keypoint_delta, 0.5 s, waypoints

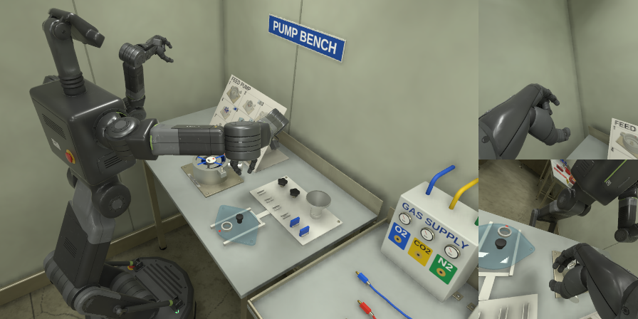R 19 778 995, -1 100 1, -100 -1 -8, 22, tips 15 28 125, 23 65 125, 6 65 126, -10 40 66, -21 39 59. L -287 482 1407, 52 64 56, 14 59 -80, 34, tips 15 -13 124, 15 -81 126, 6 -43 74, -10 -41 66, -21 -39 60. Base. Camera 910, 0 59 81, 100 0 0

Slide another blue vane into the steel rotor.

R600522412502499473505500525t500500500i500500500m500500500r500500499l500501499 L500500500499497503501502496t500500500m500500500r500500499l500500500 B500500500
